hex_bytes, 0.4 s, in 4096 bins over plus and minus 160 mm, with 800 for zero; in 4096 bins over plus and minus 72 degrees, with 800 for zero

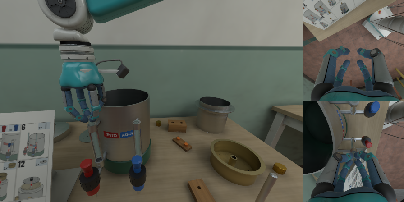R -150 133 248, -1 100 -2, -64 -2 -77, 7, tips 0 -9 122, 11 0 123, 0 11 123, -10 0 122. L -445 64 -34, 1 100 0, 91 -1 42, 30, tips 0 22 123, 22 0 123, 0 -22 123, -22 0 123. Base. Camera 396, 0 35 93, 100 0 0

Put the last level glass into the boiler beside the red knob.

7FE804846800800800FFF800800800800800800800800800800800800800800800800800800C24800800800800800800800800800800800800800800800
